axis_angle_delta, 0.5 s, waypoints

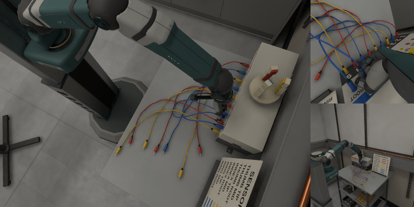R 713 -70 132, 28 -61 -74, 4 78 -62, 1, tips 18 36 106, 18 58 108, 7 46 62. Base. Camera 642 -305 945, -22 25 -94, 94 33 -13

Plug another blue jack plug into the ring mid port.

position: 0.2 0.2 0.2; rotation: 0.42 -0.88 0.24 0.1; gripper: 0.0; thumb: 0.1 1.8 -1.0; index: 0.4 -1.8 -1.3; middle: -0.1 0.0 0.0
base: 0.0 0.0 0.0
